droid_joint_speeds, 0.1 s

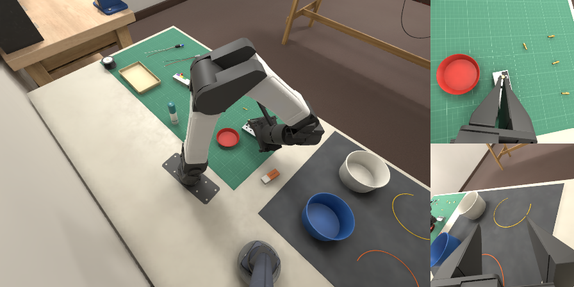R joints -58 -7 148 51 22 100, 302 -360 940, 75 55 -37, 44 -83 -35, 75. L joints 39 11 123 61 128 -67, 321 265 884, 23 61 -76, 93 -36 0, 5. Camera -107 47 1453, 41 37 -83, 66 -75 0

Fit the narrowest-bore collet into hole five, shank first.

[0.00, 0.00, 0.00, 0.00, 0.00, 0.00, 0.00, 0.02, 0.05, 0.00, 0.00, 0.02, 0.05, 1.00]
